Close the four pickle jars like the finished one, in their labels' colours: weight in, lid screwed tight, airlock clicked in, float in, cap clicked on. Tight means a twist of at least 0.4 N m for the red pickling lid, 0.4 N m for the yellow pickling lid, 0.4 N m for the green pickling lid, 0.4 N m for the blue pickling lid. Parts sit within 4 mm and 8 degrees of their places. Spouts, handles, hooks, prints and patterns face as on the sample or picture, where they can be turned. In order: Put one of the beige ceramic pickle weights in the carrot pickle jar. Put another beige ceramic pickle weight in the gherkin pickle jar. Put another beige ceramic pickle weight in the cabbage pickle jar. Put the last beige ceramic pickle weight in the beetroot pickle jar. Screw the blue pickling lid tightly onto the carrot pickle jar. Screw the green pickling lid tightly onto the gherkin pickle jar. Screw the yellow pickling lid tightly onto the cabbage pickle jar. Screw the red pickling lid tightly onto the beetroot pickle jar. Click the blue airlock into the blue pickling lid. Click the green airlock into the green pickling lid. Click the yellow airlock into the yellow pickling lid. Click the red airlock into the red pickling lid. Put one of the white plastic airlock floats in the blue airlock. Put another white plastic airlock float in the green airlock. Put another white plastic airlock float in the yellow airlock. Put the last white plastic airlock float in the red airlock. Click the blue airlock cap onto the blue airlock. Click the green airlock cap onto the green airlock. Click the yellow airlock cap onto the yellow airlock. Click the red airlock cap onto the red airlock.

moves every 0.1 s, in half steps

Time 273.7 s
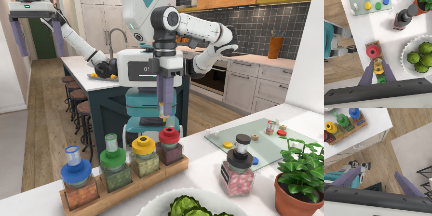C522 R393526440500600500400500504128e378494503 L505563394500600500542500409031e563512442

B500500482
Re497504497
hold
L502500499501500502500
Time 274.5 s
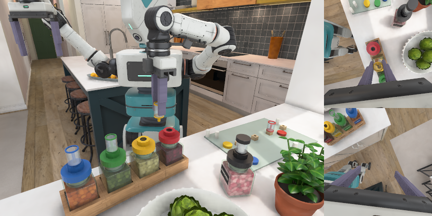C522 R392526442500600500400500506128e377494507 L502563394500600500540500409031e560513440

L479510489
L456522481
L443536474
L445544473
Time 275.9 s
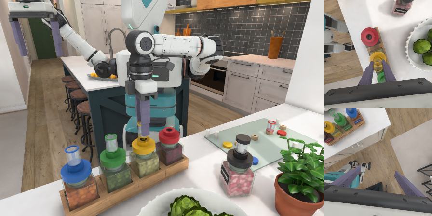C522 R392526442500600500400500506128e377494507 L490578388500600500540500409031e549520435

L500514500
L500516500
L500516500
L500516500
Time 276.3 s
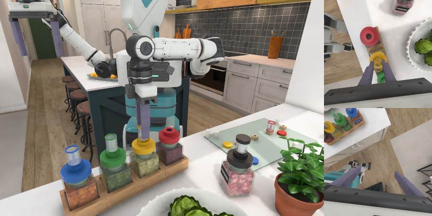C522 R392526442500600500400500506128e377494507 L490581389500600500540500409031e549521434

L500518500
L500526500
L500530500
L500532500
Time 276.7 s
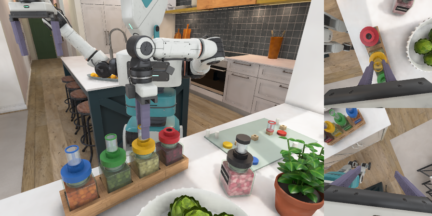C522 R392526443500600500400500506128e377494507 L490581389499600499541499409031e550521434

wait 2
L502538499
L502544499
L502546499
hold
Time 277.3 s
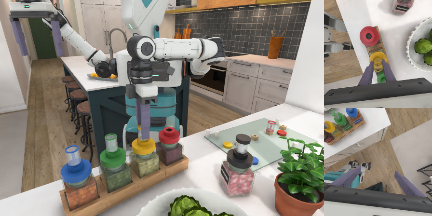C522 R392526443500600500400500506128e377494507 L490581389499600499541499409031e550522434

hold
L502544499
L502540499
L502524499
L502506499502500499515
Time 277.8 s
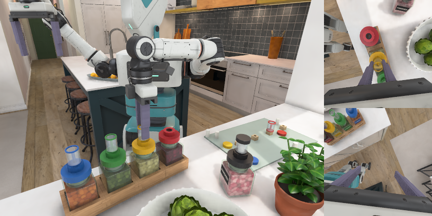C522 R392526442500600500400500506128e377494507 L490581389499600499541500409031e550522434

L502502499
hold
hold
hold
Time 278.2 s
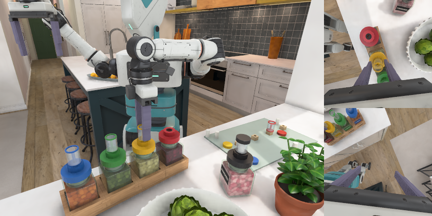C522 R392526442500600500400500506128e378494506 L490581389499600499541500409046e550522434

hold
L500496500
L500474500
L498450501
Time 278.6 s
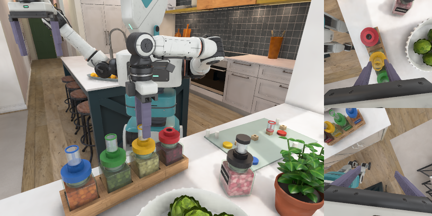C522 R392526442500600500400500506128e378494507 L490577388499600500541500409046e549521435

L498440501
L498442501
L500464500
hold
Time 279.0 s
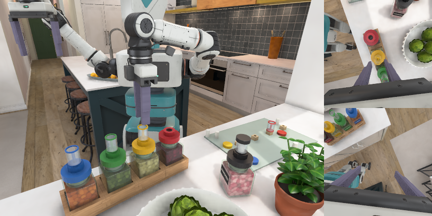C522 R392526442500600500400500506128e378494507 L490567388499600500541500409046e546516437

hold
hold
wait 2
B500500505
B500500519
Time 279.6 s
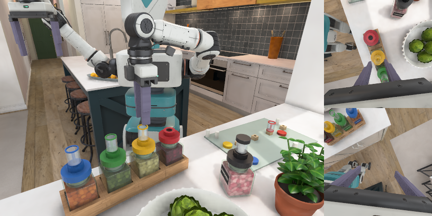C522 R392526442500600500400500505128e378494506 L490567389500600500541500409046e546517437

Re505494503 L502500499 B500500536
R503500497 B500500550
L504500501 B500500557
R502500499 L502500501 B500500556
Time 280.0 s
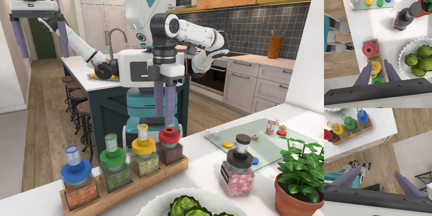C522 R404526428500600500400500491128e382493491 L510567390500600500553500415046e558516446

L500500500 B500500546
B500500530
R496500501
R494500502e493508498 L496500499
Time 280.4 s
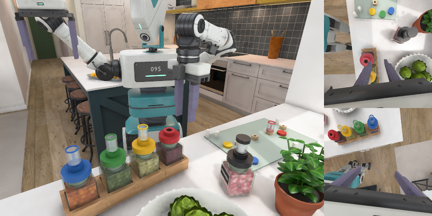C522 R414526420500600500402500481128e385493480 L523567392499600499562500421046e565516453

hold
L498500501
hold
hold
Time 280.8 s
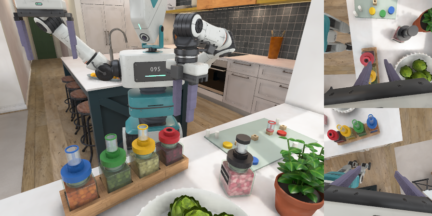C522 R413526421500600500402500482128e384494480 L522567392500600500561500421046e564517452

hold
L503502503500500500504
L525508516
L551512530
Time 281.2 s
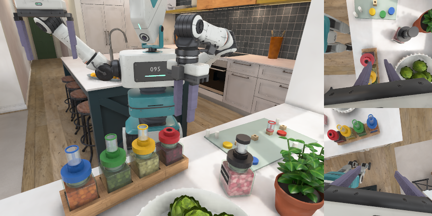C522 R413526421500600500402500482128e384494480 L524568394500600500561500421050e568516453

L573518541
L581522549
L585524554
L587522554
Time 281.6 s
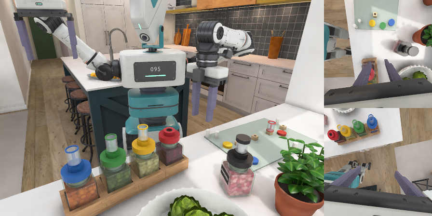C522 R413526421500600500402500482128e384494480 L541573404499600499561499421050e589518461

L588522553
L587524554e573514559
L587524554
L584522552
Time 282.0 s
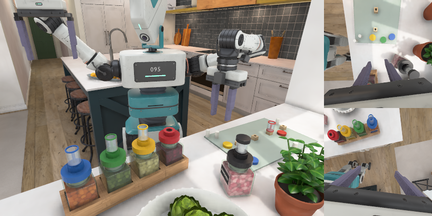C522 R413526421500600500402500482128e384494480 L558577414499600499561499421050e607522475

L586524552
L586524552
L587524554
L587522554e543530576
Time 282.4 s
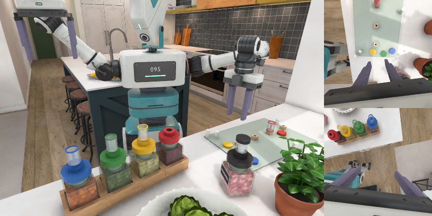C522 R413526421500600500402500482128e384494480 L580583427499600499561500421050e620529490

L586522552e534526574
L586524552
L587524554
L587524554
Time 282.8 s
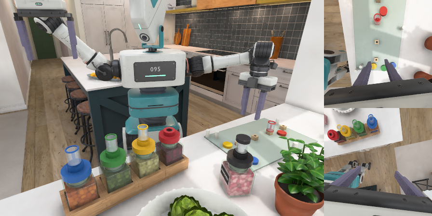C522 R413526421500600500402500482128e384494480 L599588439499600499561500421050e627537508

L586524552501502498500
L586522552
L586522552
L586524552
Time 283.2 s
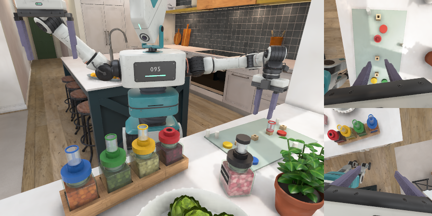C522 R413526421500600500402500482128e384494480 L619593450500600499560500420050e629546522

L586524552
L581522547
L564516537
L544512528
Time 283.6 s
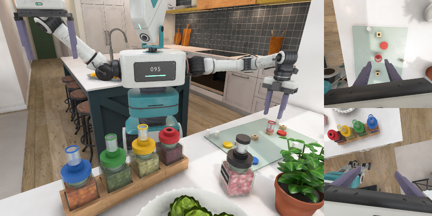C522 R413526421500600500402500482128e384494480 L634598459499600500560500420050e629551532

L522506515
L507502504
hold
hold
hold
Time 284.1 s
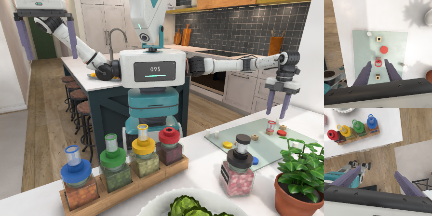C522 R413526421500600500402500482128e384494480 L639599462500600500560500420050e628552534

hold
L490526492
L482552486
L487562491
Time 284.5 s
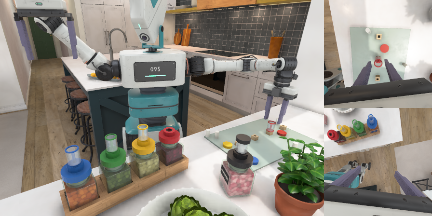C522 R413526421500600500402500482128e384494480 L637605461500600500560500420050e628552534

L497556497
L500538500
L500520500
L498510501
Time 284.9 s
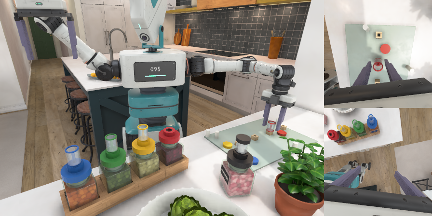C522 R413526421500600500402500482128e384494480 L636614460500600500560500420050e628553535

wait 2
L502498499500500500475
hold
L499500498
hold
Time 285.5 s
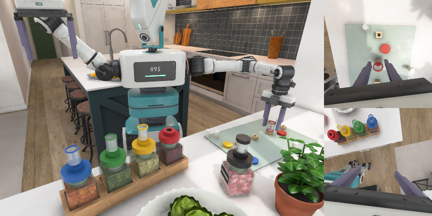C522 R413526421500600500402500482128e384494480 L636614460500600500560500420039e628553535

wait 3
L500500500500500500491
hold
hold
L500488500
L500474500
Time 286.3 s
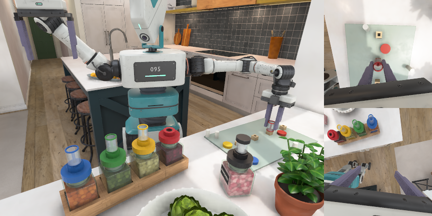C522 R413526421500600500402500482128e384494480 L636613460500600500560500420032e628553535

L500462500
L495456497
L472450489
L446446477
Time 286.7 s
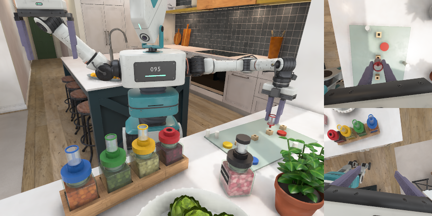C522 R414526421500600500402500482128e384494480 L634604459500600500560500420032e629552533

L425454468
L414466463
L409470460e501466450
L409470460e498460447
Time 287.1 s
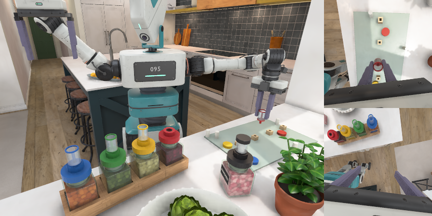C522 R413526421500600500402500482128e384494480 L616595451501600500560500420032e629546523

L409470460e495460443
L409470460e490458439
L409468460
L411468461
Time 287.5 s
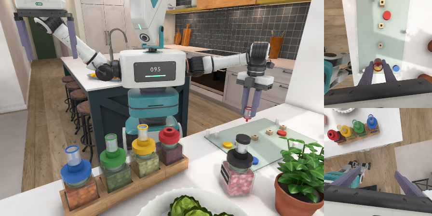C522 R413526421500600500402500482128e385494480 L595588443501600500561500420032e627536509

L411470459
L411470459
L409470460
L409470460e457456433
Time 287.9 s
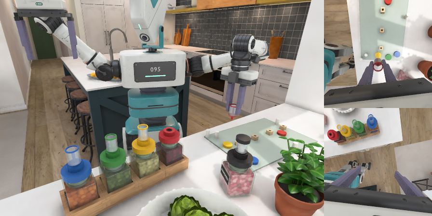C522 R413526421500600500402500482128e385494480 L578582435501600500561500420032e620527492

L409470462
L411468461
L411468459
L409470460
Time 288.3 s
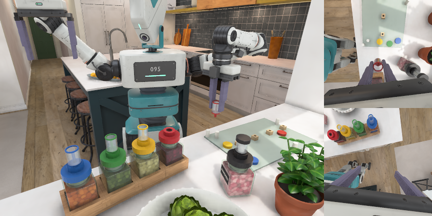C522 R413526421500600500402500482128e384494480 L558575427501600500561500420032e608519477

L409470460e430468446
L411470461e425468451
L411470461
L414470463
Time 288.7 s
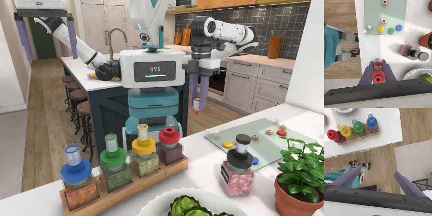C522 R413526421500600500402500482128e384494480 L535567417501600500561500420032e590512466

L427476467
L444482475
L470490487
hold
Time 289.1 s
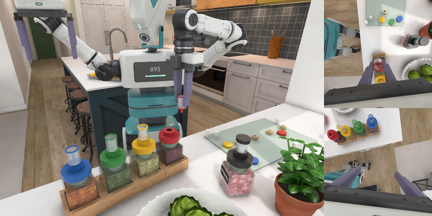C522 R413526421500600500402500482128e384494480 L522563412501600500561500420032e578510460

hold
L502500499
L497502497
L481510484
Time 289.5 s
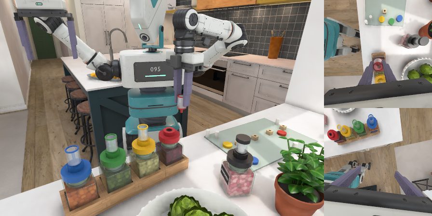C522 R413526421500600500402500482128e384494480 L522563412500600500561500420032e578510460

L463522470
L453536463
L455544462
L471542477
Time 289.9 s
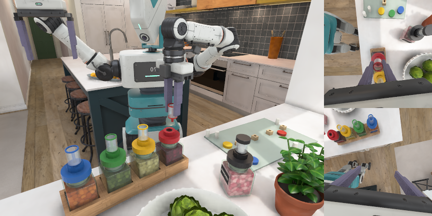C522 R413526421500600500402500482128e384494480 L514569405501600500560500420032e568514454

L490536492
L498528501
L500522500
L500512500
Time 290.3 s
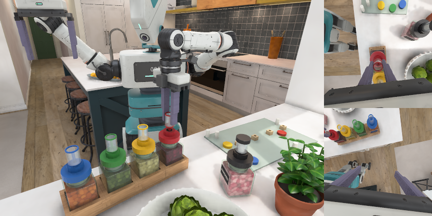C522 R413526421500600500402500482128e384494480 L511577403500600500560500420032e568517453

hold
hold
hold
hold
L500506500
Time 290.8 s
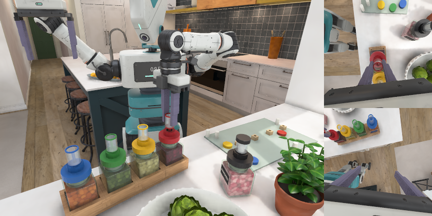C522 R413526421500600500402500482128e384494480 L512578403500600500560500420032e568517453

L500514500
L500518500
L500516500
L500516500
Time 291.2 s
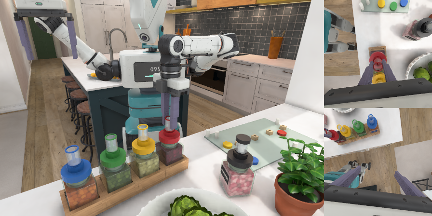C522 R413526421500600500402500482128e384494480 L511581403500600500561500420032e569519452

L502518499
L502524499
L502530499e501506498
L502532499
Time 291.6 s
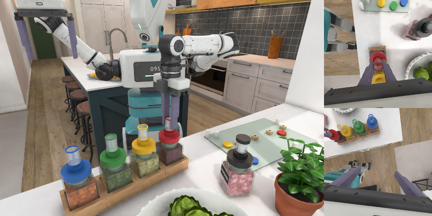C522 R413525421500600500402500482128e384494480 L511581403500600499561499421032e569518452

L502532499502500499500
hold
hold
L502538499
L502544499
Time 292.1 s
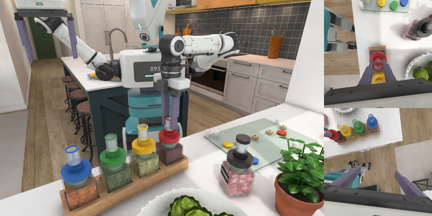C522 R413525421500600500402500482128e384494480 L511581403499600498561499421032e569518453

hold
L502544499
hold
hold
L502522499
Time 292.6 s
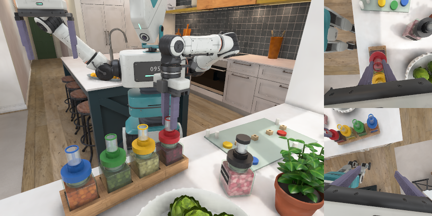C522 R413525422500600500402500482128e384494480 L511581403499600498561499421032e569518452

L502506499504502499514
L502502499
hold
hold
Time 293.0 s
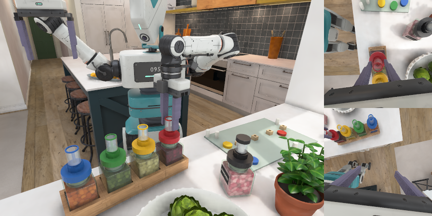C522 R413526421500600500402500482128e385494480 L512581403499600500561500420046e569518452

L500494500
L500468500
L503442505
L521438525
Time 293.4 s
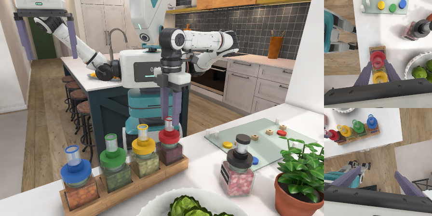C522 R413526421500600500402500482128e385494480 L512574404500600500560500420046e568516453

L544450548500502500500
L561474567500508500500
L571500574500514500490
L569530573502520499500e591508546
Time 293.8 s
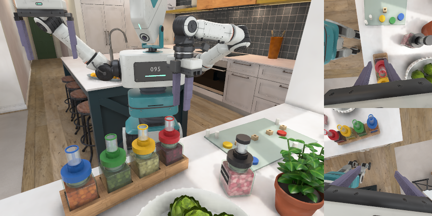C522 R413526421500600500402500482128e384494480 L524568417499600499556500417046e584512462

L565550568502524499500
L562562564502524499500
L560566563502524499500
L560566563502526499500
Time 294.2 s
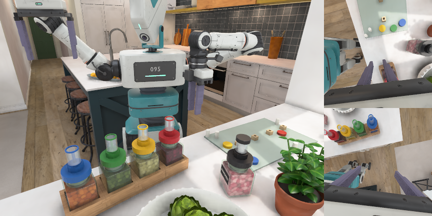C522 R413526421500600500402500482128e384494480 L537579429500600499542500409036e602519472

L562564562502526499500
L562564562502524499500
L559564561502522499500e556540562
L557564559502520499500
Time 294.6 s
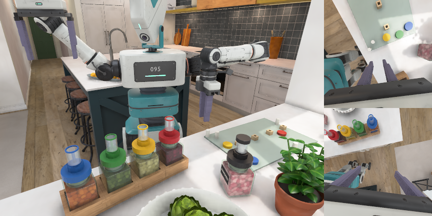C522 R413526421500600500402500482128e384494480 L551593443499600500524500403036e617529484

L554560556500516500500
L545548546500510500500
L533534533
L517518518501500498500
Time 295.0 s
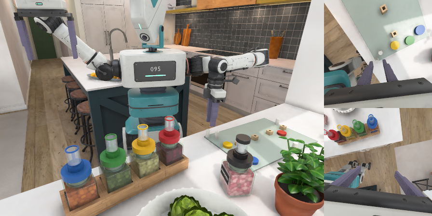C522 R414526421500600500402500482128e384494480 L562606455499600500513500401036e625537498

hold
hold
hold
L491518498
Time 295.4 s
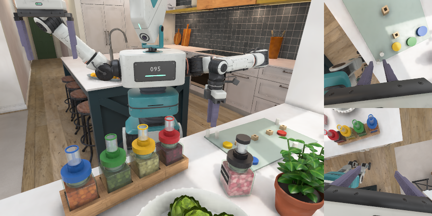C522 R413526421500600500402500482128e384494480 L563606456500600500514500401036e625538498

L482534496
L485536498
L491530498
L496520499
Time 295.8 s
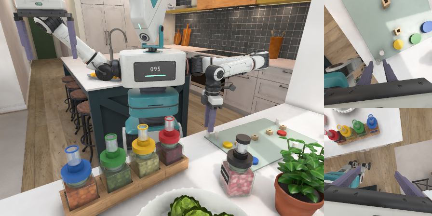C522 R413526421500600500402500482128e384494480 L560614455500600500514500401036e624539494

L500512500
hold
L500502500
hold
L500500500500500500476
hold
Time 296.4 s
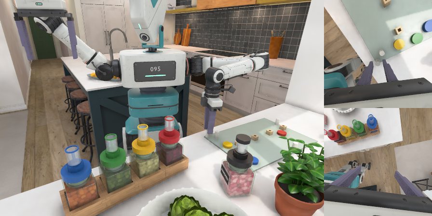C522 R413526421500600500402500482128e384494480 L560615455500600500514500401036e624540494

hold
hold
hold
hold
hold
L500500500500500500493
L500500500500500500504
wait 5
